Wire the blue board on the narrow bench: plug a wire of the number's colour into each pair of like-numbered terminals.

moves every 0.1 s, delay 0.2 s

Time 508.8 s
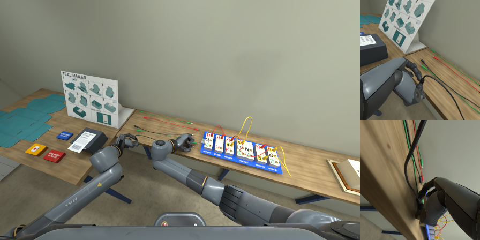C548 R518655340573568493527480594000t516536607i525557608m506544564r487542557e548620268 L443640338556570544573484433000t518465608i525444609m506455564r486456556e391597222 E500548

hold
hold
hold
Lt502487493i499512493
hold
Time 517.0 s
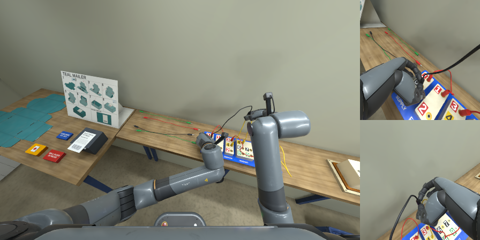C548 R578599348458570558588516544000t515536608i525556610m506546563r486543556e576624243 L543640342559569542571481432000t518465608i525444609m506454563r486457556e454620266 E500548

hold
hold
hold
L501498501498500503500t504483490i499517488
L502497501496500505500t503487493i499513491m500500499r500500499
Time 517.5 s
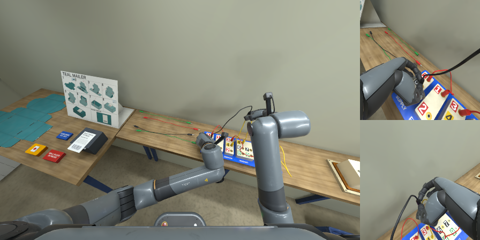C548 R578599348458570558588516544000t515536608i525556610m506546563r486543556e576624243 L543640342559569542571481432000t517465608i525444610m506454563r486457556e454620266 E500548

L504497502t503488493i499512492e507495508
L504499503m500501500e503495510
L502501502e499496509
L500501501e498497508
L500501500e498498505
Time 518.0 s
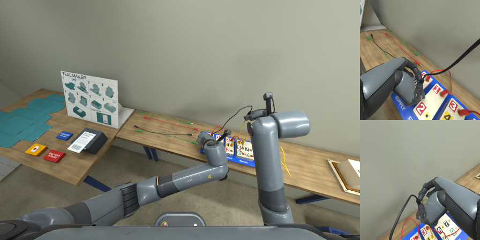C548 R578600348458570558588516544000t515536608i525556610m506546563r486543556e576624243 L544640343555573540572482433000t517465608i525444609m506455562r486457555e456618269 E500548

L500501500500500500500m500500501r500500501
L500502500
hold
hold
L500501500
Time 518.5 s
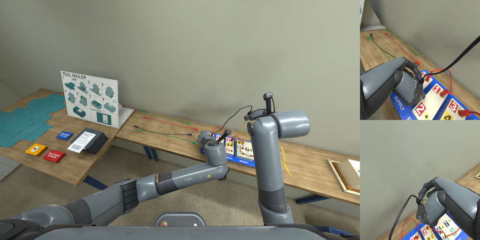C548 R578599348458570558588516544000t515536608i525556610m506546563r486543556e576624243 L544641343555573540572482433000t517465608i525444609m506455563r486457556e456617271 E500548

L500502500
L500503500
L500503500
L500503500t502486493i499513491
L500504500t503484491i499515489
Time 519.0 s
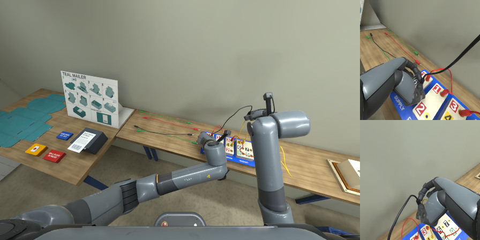C548 R578599348458570558588516544000t515536608i525556610m506546563r486543556e576624243 L544641343555573540572482433000t518465608i525444609m506455563r486457556e456617271 E500548

L500505500t504481489i499517487
L500506500t504479487i499520485
L500506500t504476485i498521483
L500505500t505474483i498523481
L500505500
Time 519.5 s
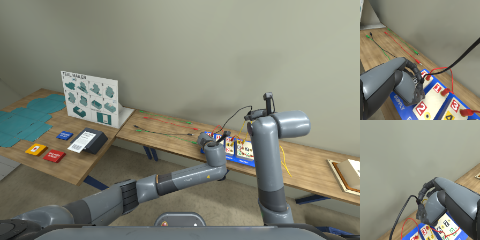C548 R578599348458570558588516544000t515536608i525556610m506546563r486543556e576624243 L544642343555573540572482433000t518465608i525444609m506455563r486457556e456617271 E500548

hold
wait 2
L500503501t502486493i499513492
L500502501t500500499i500501500
L500500501t500501500i500499500
L500498500t500502500i500498500
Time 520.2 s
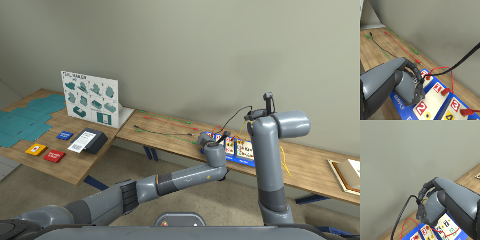C548 R578599348458570558588516544000t515536608i525556610m506546563r486543556e576624243 L544643343556573540572482433000t517465608i525444609m506455563r486457556e456618271 E500548

L501489500t500502500i500497500
Rt503512494 L501482500t500503500i500497500
L502486501t500504500i500496500
L502495502t500502500m500501505r500502504
Lm500500506r500503506
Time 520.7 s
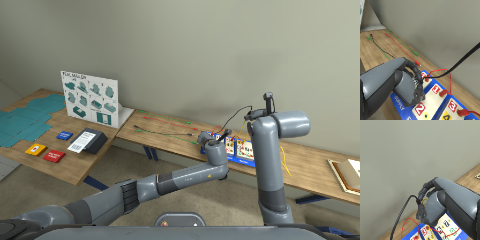C548 R578599348458570558588516544000t515536608i525556610m506546563r486543556e576624243 L545639343555573540572482433002t517468608i525441609m506455563r486457556e456617271 E500548

Lm500499507r500501506
L500500500t500496500i500503500m500500508r500501507
Lt500494500i499505500
Li499505500
Li499506500
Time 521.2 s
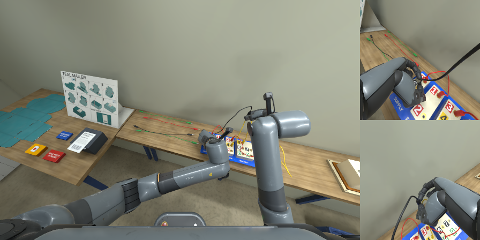C548 R578599348458570558588516544000t514536608i525556610m506546563r486543556e576624243 L545637344555573540572482433005t517469608i525439609m506456572r487459563e457617271 E500548

Lt500497500i499506500
Lt501501499i500502499
Lt501497497i500504496m500500498r500500499
Lt502493495i500507494m500500497r500500497
Lt502490495i499508494m500500497
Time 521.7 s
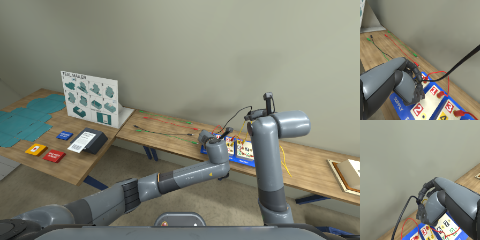C548 R578599348458570558588516544000t514536608i525556610m506546563r486543556e576624243 L545637344555573540572482433000t517465608i525445610m506456575r487460566e457617271 E500548

Lm500500497r500500497
L500501500t502491496i499508496m500500497r500500497
Lm500500497r500500497
L499503500t502492497i499507497m500500497r500500497
L499505501t502490496i499508496m500500497r500500497
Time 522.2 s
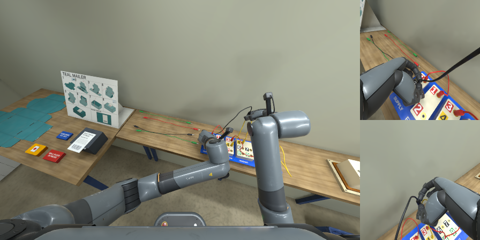C548 R578599348458570558588516544000t514536608i525556610m506546563r486543556e576624243 L545637344555573540572482433000t517463606i524448607m506456571r487460562e457617271 E500548

L499507501m500500497
L499509501m500500497r500499498
L499510502t503489495m500500497
L499510502
Lm500499498r500499499
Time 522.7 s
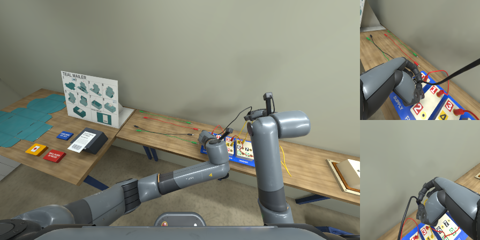C548 R578599349458570558588516544000t514536608i525556610m506546563r486543556e576624243 L546638344556573540572482433000t516464607i524450607m506456566r487459558e457617272 E500548

hold
hold
L499511502
L500514502
L500517502e499499502
L500518502
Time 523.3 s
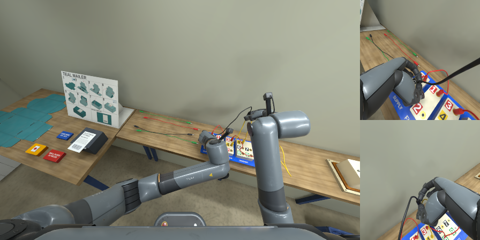C548 R578599349458570558588516544000t514536608i525556610m506546563r486543556e576624244 L546638344556573540572482433000t517464607i524450606m506455563r487458557e458617272 E500548

L499518501
hold
hold
hold
Lt500492497i499507496r500499500
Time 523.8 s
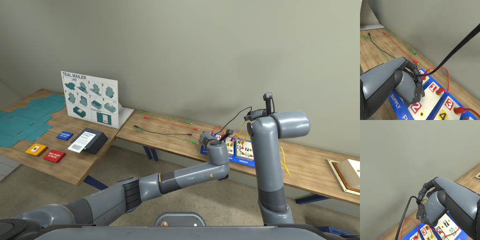C548 R578600348458570558588516544000t514536608i525556610m506546563r486543556e575624243 L547642344555573539572482433000t519461605i524451607m506455563r487458557e457616272 E500548

hold
L496503499t500494497i500503497m500500502r500500501
L496502499t500501500i500495500m500501507r500503503
L496501499t500507501i501489501m500500508r500502508
L496499500t500508502i501488502m500502508r500501506
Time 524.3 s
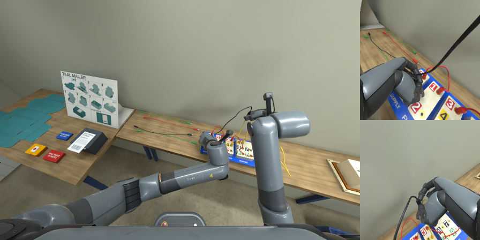C548 R578600348458570558588516544000t514536608i525556610m506546563r486543556e576624243 L547642344555573540572482433000t518461606i524451607m506455564r486458557e458617272 E500548

L496493500i501490501m500500505r500500505
L498485499m500500504r500500506
L498487499t500501500i500499500r500500504
L497494499i500501500m500500501r500500502
L497499499
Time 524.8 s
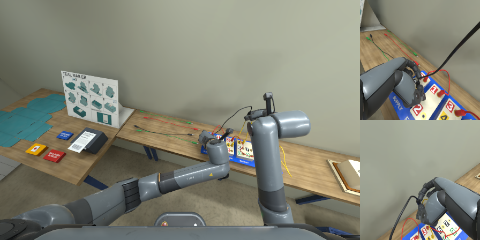C548 R578599348458570558588516544000t514536608i525556610m506546563r486543556e576624243 L546638344555573540572482433005t517469608i525437609m506456575r487460567e458617272 E500548

R500500500
L500500500
R500500500 L500500500t500496500i500504500
Li500505500
Lt500496500i500505500
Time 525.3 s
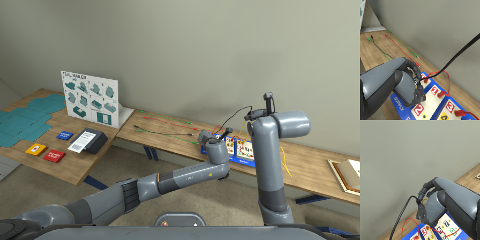C548 R578600348458570558588516544000t514536608i525556610m506546563r486543556e576624243 L545637343555573540572482433005t517469608i525438609m506456575r487460567e457617271 E500548

Lt500497500i500505500
Li500505500
L500501500t500497500i500505500
Lt500500499i500501499r500500499
Lt501494497i500506496m500500498r500500498
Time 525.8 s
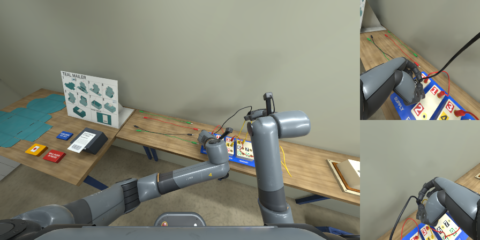C548 R578599348458570558588516544000t514536608i525556610m506546563r486543556e576624243 L545637343555573540572482433000t517464608i525445609m506456575r487460567e457617271 E500548

Lt501490495i499509494m500500497r500500497
Lt502488495i499511494m500500497r500500497
Lt502489495m500500497r500500497
Lm500500497r500500497
L499502501t503489494m500500497r500500497
